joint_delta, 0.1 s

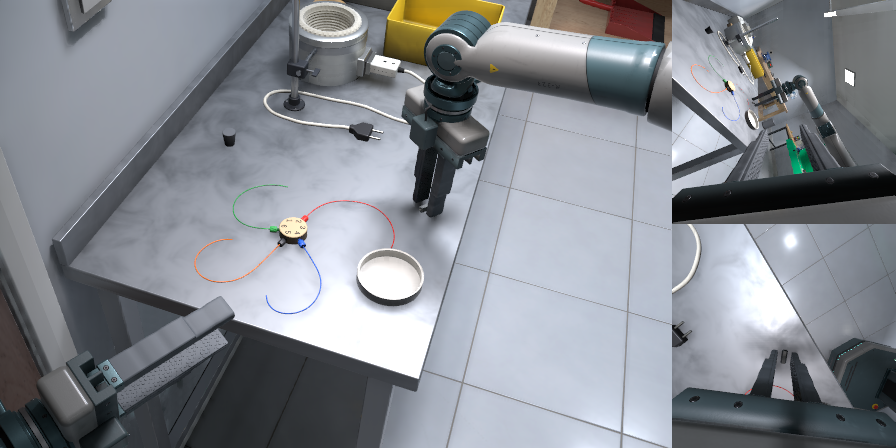R joints 91 28 -103 61 -83 80 -62, 764 -258 18, -1 0 -100, -100 -8 1, 24. L joints 19 38 -13 113 113 -53 -159, 575 131 154, 28 -96 0, -24 -7 97, 58. Torso joints 636. Camera 173 229 717, 61 -34 -71, -44 -90 6

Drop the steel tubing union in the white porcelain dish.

R496499500499498496500500
